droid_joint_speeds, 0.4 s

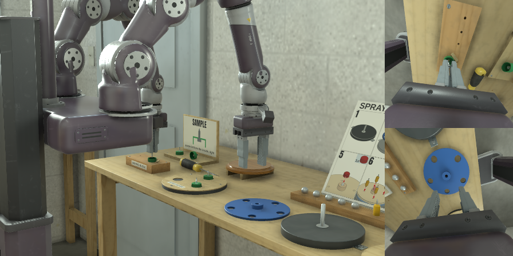R joints 8 35 12 116 0 17 -90, 403 -235 128, 0 0 -100, -99 14 0, 48. L joints 13 30 41 91 0 19 -103, 408 270 74, -1 0 -100, 100 1 -1, 8. Torso joints 826. Base. Camera -526 -1237 447, 58 80 -17, 81 -59 1

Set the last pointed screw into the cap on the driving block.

[0.00, 0.00, 0.00, 0.00, 0.00, 0.00, 0.00, 0.48, 0.00, 0.10, 0.02, -0.06, 0.00, -0.06, 0.00, 1.00, 0.000, 0.000, 0.000, 0.000]
